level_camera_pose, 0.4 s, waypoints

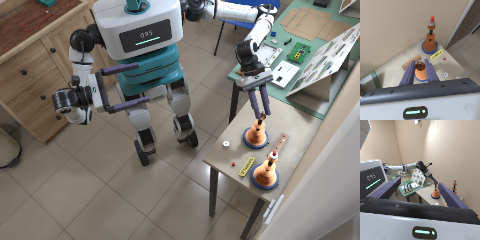R -190 678 641, 94 7 33, 30 24 -92, 128. L 254 879 628, 26 78 -57, -91 0 -41, 32. Base. Camera 1074, -6 82 57, 100 8 0
R452670410594507533530524408128 L564720407526578443409500459032 B500500500

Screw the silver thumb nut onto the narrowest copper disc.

L557716416525583450412497452045
